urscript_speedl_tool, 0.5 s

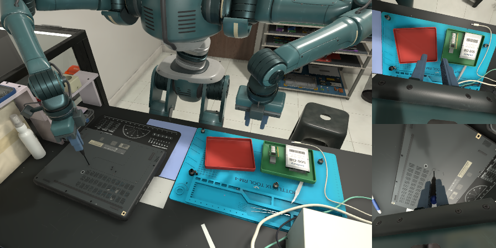R -333 497 472, 1 100 2, -26 -1 97, 10. L 181 447 494, 10 96 25, 93 0 -36, 31. Base. Camera 625, -2 67 74, 100 3 0

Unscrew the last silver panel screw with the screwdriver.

speedl(in_tool([0.000, 0.000, -0.002, 0.01, 0.00, -2.23]), a=5) # right
rq_move(255) # right
speedl(in_tool([0.000, 0.000, 0.000, 0.00, 0.00, 0.00]), a=5) # left
rq_move(184) # left
set_base([0.000, 0.000, 0.000])
